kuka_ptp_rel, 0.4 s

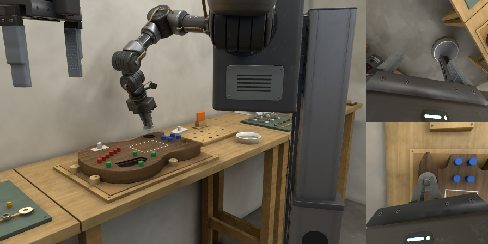R joints 101 26 -133 100 -76 2 88, 480 -362 119, -12 -41 -90, -96 30 -1, 14. L joints 3 132 5 131 -65 36 140, 321 461 403, 0 0 -100, 0 -100 0, 110. Torso joints 834. Base. Camera 33 863 443, 23 -94 -24, -97 -23 -1

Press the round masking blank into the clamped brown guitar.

R: PTP_REL {A1 -0.23, A2 -0.82, A3 -0.47, A4 -1.14, A5 0.58, A6 1.89, A7 1.83}
R: GRIP(7.4)
L: PTP_REL {A1 0.16, A2 -0.06, A3 -0.19, A4 -0.15, A5 -0.12, A6 0.07, A7 -0.30}
